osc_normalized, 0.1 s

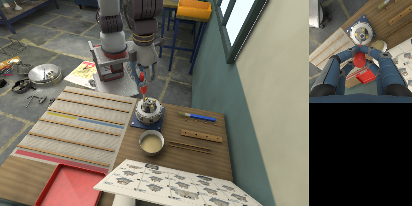R 844 -18 259, 0 0 -100, 94 34 0, 0, tips 19 -7 146, 18 7 145, -18 7 146, -18 -7 146. Camera 1223 -175 626, -56 31 -77, 43 90 5

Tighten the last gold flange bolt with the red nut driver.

[0.000, 0.001, 0.002, 0.006, -0.011, -0.349, 1.00, 0.000, 0.000, 0.000, 0.000, 0.000, 0.000, 0.000, 0.000, 0.000, 0.000, 0.000, 0.000]
